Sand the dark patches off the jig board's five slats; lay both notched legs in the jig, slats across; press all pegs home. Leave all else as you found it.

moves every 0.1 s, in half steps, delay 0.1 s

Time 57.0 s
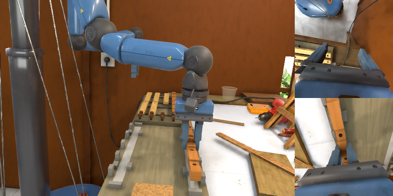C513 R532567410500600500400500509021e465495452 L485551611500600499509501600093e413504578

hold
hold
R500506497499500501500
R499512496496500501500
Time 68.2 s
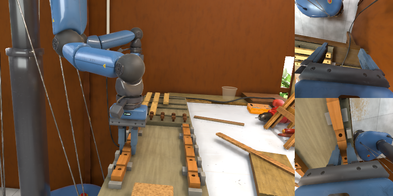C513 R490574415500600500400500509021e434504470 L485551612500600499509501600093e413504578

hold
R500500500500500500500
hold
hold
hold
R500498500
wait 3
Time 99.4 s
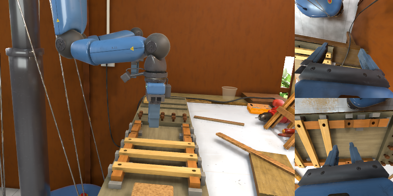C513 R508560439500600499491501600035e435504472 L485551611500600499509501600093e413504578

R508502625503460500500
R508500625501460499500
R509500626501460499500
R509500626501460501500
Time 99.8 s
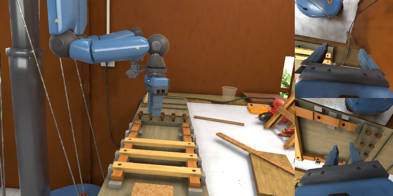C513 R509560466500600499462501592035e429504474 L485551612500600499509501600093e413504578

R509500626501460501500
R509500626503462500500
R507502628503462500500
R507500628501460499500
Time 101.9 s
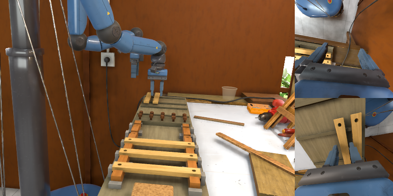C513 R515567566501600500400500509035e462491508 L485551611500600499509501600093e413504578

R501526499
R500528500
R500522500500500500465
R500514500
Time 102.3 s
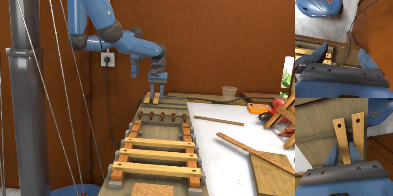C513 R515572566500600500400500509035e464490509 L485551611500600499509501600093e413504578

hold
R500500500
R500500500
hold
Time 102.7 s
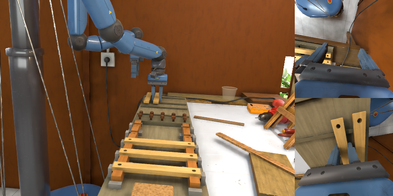C513 R515573566500600500400500509025e464490510 L485551612500600499509501600093e413504578

hold
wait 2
R500472497
R499444490500502500500
R498444472500510500500
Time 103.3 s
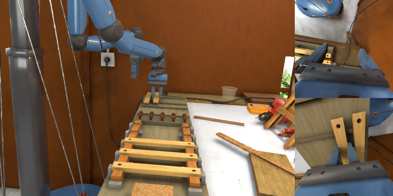C513 R515571566500600500400500509025e463490509 L485551612500600499509501600093e413504578

R496460449499518501500
R494480423499528501500
R494494401500536500500
R493500388500540500500
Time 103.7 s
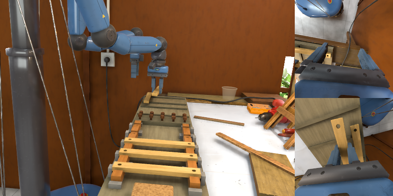C513 R515562555500600500403500523025e458496499 L485551612500600499509501600093e413504578

R492500381500542500500
R492500381500542500500
R492500381497542500500
R492500381497544500500
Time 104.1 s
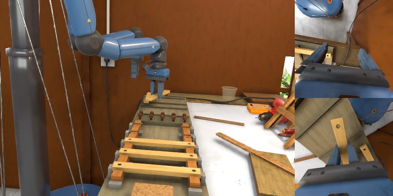C513 R513562529500600501415500552025e447502484 L485551611500600499509501600093e413504578

R494500382500544500500
R494502382500542500500
R492502381497542500500
R494500380497542500500
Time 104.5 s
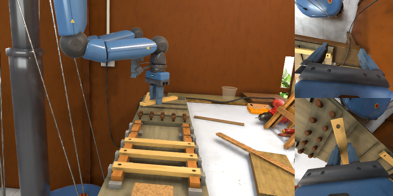C513 R512562503500600501436499577025e436504475 L485551612500600499509501600093e413504578

R494500380499542501500
R494500382499542501500
R494500382497542500500
R495500381497542500500
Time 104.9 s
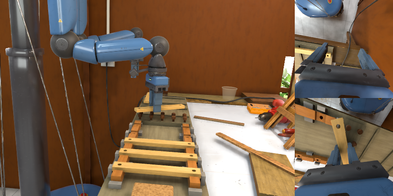C513 R510562476500600501465499594025e430504473 L485551611500600499509501600093e413504578

R495500381499542499500
R495502389499542499500
R497504404497538500500
R499514429499526501500
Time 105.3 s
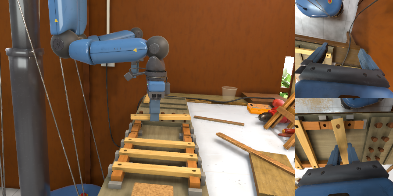C513 R509562451501600501497499600025e431504473 L485551612500600499509501600093e413504578

R499524455499512501500
R501524477497504500500
R500518492
R501508499
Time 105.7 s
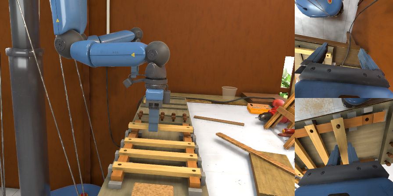C513 R508566440500600500509500600025e435504472 L485551611500600499509501600093e413504578

R500502500
hold
hold
R501504501500500497500
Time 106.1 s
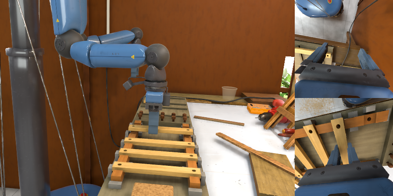C513 R508568440500600500509500600025e435504472 L485551611500600499509501600093e413504578

R504508502502500493500
R503508500500500492500
R500506500
R497504500
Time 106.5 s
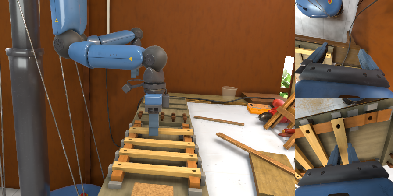C513 R509569440505600500509500600025e433504472 L485551611500600499509501600093e413504578

R494504500
R496504498500500503500
R497506500500500506500
R499508501500500506500
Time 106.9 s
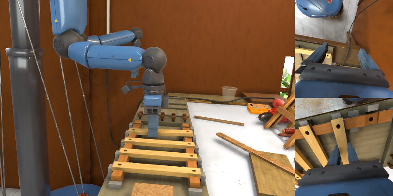C513 R508570440503600500509500600025e433504473 L485551612500600499509501600093e413504578

R500506500501500504500
hold
hold
R500504500500500500511
hold
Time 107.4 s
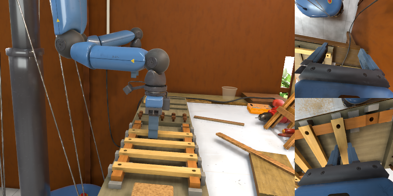C513 R508571440500600500510500600025e435504472 L485551612500600499509501600093e413504578

hold
hold
hold
hold
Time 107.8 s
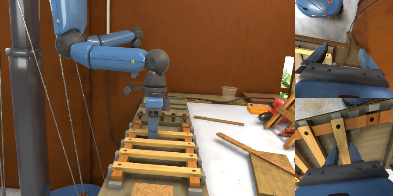C513 R508572440500600500510500600036e435504472 L485551611500600499509501600093e413504578

R500470503
R500444506
R498448524500492500500
R499464548500482500500
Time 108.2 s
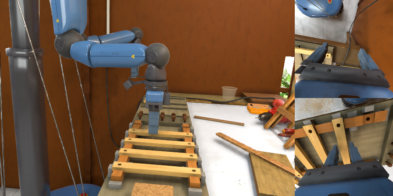C513 R508565440500600500510500600036e435504472 L485551611500600499509501600093e413504578

R498480576500472500500
R497494599500464500500
R495500614500460500500
R496500622501458501500
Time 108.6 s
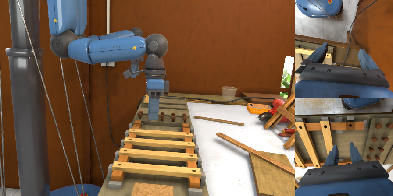C513 R508560456501600499489501599036e429504474 L485551611500600499509501600093e413504578

R496500622501456501500
R498500623503456500500
R496502624503456500500
R496500624501456499500
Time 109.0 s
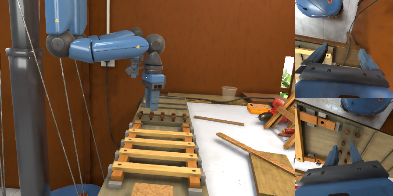C513 R507560483500600499458501591036e428504473 L485551612500600499509501600093e413504578

R496500624501456499500
R496500624501456501500
R498500623501456501500
R499500624501456501500
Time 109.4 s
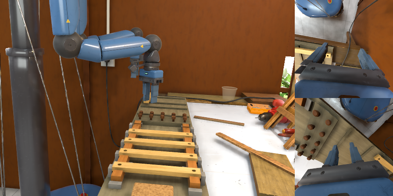C513 R506560510500600499430501571036e434504475 L485551611500600499509501600093e413504578

R498500626503456500500
R496500624503456500500
R496500624501456501500
R498498623501456501500
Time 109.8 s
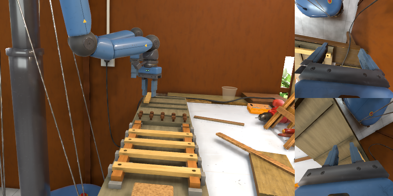C513 R505561538500600500410500544036e445502485 L485551611500600499509501600093e413504578

R498498606501458499500
R499502586501462499500
R500518561501476501500
R500530538
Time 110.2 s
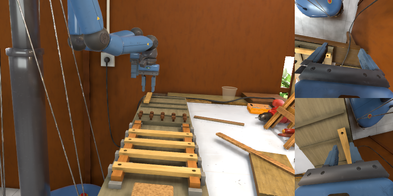C513 R504561561500600499401500514036e453497500 L485551612500600499509501600093e413504578

R499528517
R500518506501500499500
R500510500
hold
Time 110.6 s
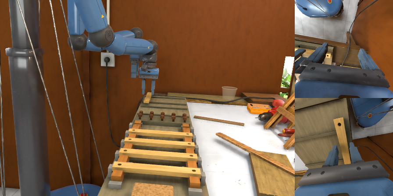C513 R504567567500600500400500510036e455495504 L485551612500600499509501600093e413504578

hold
hold
R500512500
R499526499
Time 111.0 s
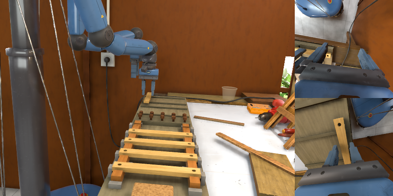C513 R504567566500600500400500510036e455495504 L485551612500600499509501600093e413504578

R499528499
R500522500500500500464
R500512500
R500506500
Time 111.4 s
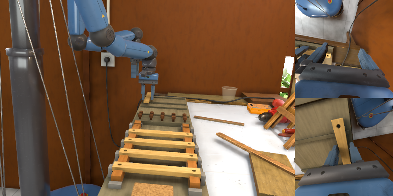C513 R504573566500600500400500510033e456494505 L485551612500600499509501600093e413504578

hold
hold
hold
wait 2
R501472499
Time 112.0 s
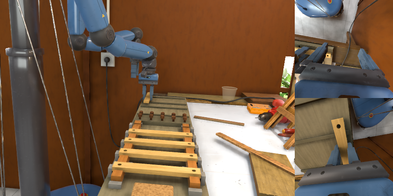C513 R504573566500600500400500510025e456494505 L485551611500600499509501600093e413504578

R502446493500502500500
R502446476500508500500
R501460455500516500500
R502478429500530500500
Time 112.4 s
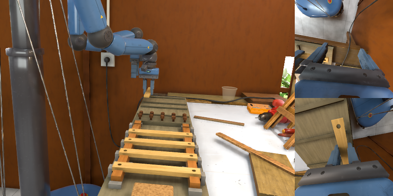C513 R504565564500600500401500512025e454496502 L485551612500600499509501600093e413504578

R503494410499540501500
R505500394499546501500
R506500387500548500500
R506500384500548500500
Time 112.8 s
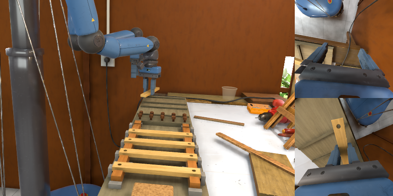C513 R505562545500600500408500540025e448501489 L485551612500600499509501600093e413504578

R506500384499548499500
R506500384497548500500
R505500383499548501500
R505502383500548500500
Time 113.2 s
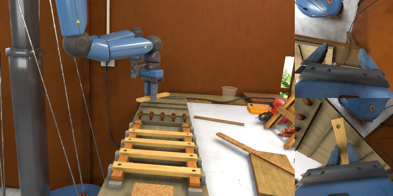C513 R507562519500600501429500570025e438504478 L485551611500600499509501600093e413504578

R506502384499548499500
R508500383497548500500
R508500383497548500500
R508500383497550500500
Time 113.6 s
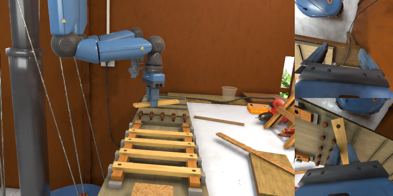C513 R508562493500600501460499591025e431504473 L485551611500600499509501600093e413504578

R508500386497548500500
R507500397497546500500
R505504412497542500500
R505514435500528500500
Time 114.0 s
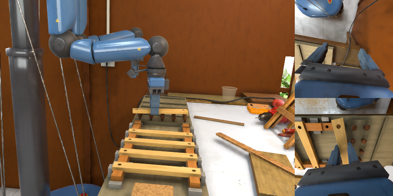C513 R509562469500600501496499600025e430504473 L485551611500600499509501600093e413504578

R504524458500512500500
R502524479497504500500
R502518493
R500510500
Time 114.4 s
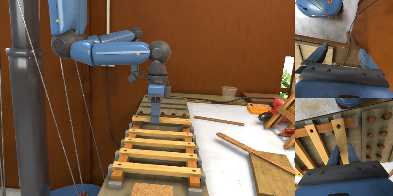C513 R510566458500600500509500600025e432504473 L485551611500600499509501600093e413504578

hold
hold
hold
R501504499500500497500
R503508500500500494500
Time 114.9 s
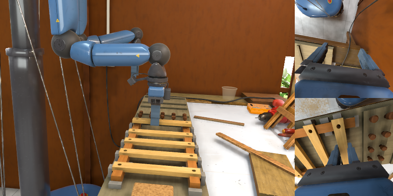C513 R510567458500600500509500600025e432504473 L485551611500600499509501600093e413504578

R501508501500500494500
R500506500500500494500
R497504500
R494504500
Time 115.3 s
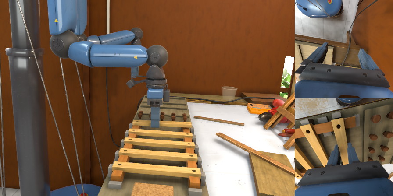C513 R510569458504600500509500600025e430504474 L485551611500600499509501600093e413504578

R497504500500500503500
R497506500501500507500
R500508500501500507500
R500506500
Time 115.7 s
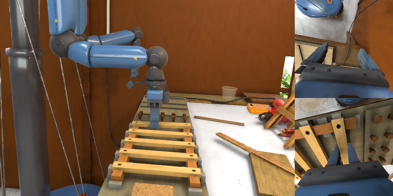C513 R510570458502600500509500600025e431504474 L485551612500600499509501600093e413504578

R500504500500500500500
R500504500500500500500
hold
hold
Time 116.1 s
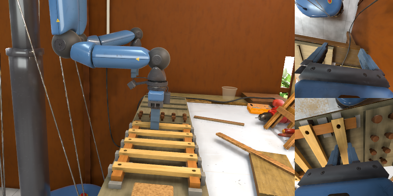C513 R510571458500600500509500600025e432504473 L485551612500600499509501600093e413504578

R500500500
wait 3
R500500500500500500510
hold
hold
